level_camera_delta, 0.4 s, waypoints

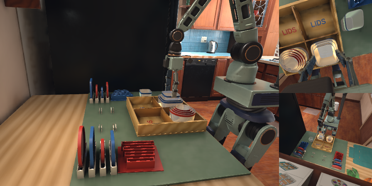R 178 290 915, 0 100 0, -21 0 98, 82. Base. Camera 408, 1 32 95, 100 -4 0

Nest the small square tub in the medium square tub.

R500513500500500500496
